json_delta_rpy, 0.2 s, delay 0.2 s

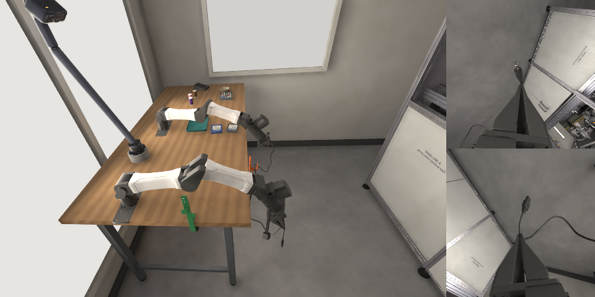R 699 -357 663, 49 3 -87, -84 27 -47, 2. L 742 156 715, 65 -21 -73, 75 1 66, 3. Camera 502 -852 1459, -5 80 -59, 100 1 -7

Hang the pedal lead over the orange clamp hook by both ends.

{"right": {"position": {"x": -10.7, "y": 1.0, "z": -16.2}, "rotation": {"roll": 0.1, "pitch": 2.1, "yaw": 0.1}, "grip": 0.55}, "left": {"position": {"x": -0.6, "y": 0.2, "z": -0.6}, "rotation": {"roll": 0.0, "pitch": 0.2, "yaw": 0.0}, "grip": 0.57}}
